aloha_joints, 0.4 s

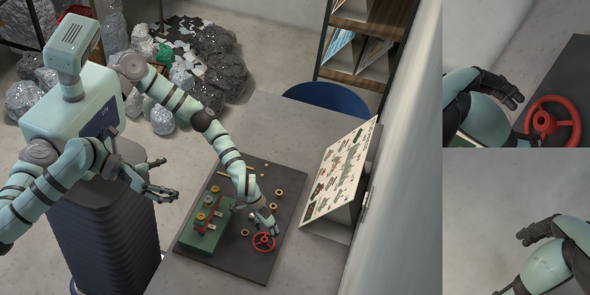R joints 82 88 -35 123 -136 82 -64, 463 -220 662, 65 71 -28, 71 -69 -9, 81, tips 13 -10 103, 18 89 104, 3 90 105. L joints 56 20 -54 52 51 -56 50, 620 98 82, 0 0 -100, -98 19 0, 41, tips 13 -13 104, 20 -66 105, 5 -66 106. Torso joints 409. Base. Camera 892 -830 1608, -29 60 -75, 90 44 1
[0.970, 0.348, -0.945, 0.908, 0.888, -0.976, 0.873, 0.50, 0.013, -0.013, 0.104, 0.020, -0.066, 0.105, 0.005, -0.066, 0.106, 1.437, 1.538, -0.614, 2.145, -2.377, 1.425, -1.119, 1.00, 0.013, -0.010, 0.103, 0.018, 0.089, 0.104, 0.003, 0.090, 0.105, 0.409, 0.000, 0.000, 0.000]

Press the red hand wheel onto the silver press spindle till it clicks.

[0.976, 0.276, -0.961, 0.748, 0.866, -0.857, 0.798, 0.47, 0.013, -0.014, 0.104, 0.020, -0.065, 0.105, 0.005, -0.064, 0.105, 1.437, 1.538, -0.614, 2.146, -2.377, 1.425, -1.119, 1.00, 0.013, -0.010, 0.103, 0.018, 0.089, 0.104, 0.003, 0.090, 0.105, 0.409, 0.000, 0.000, 0.000]
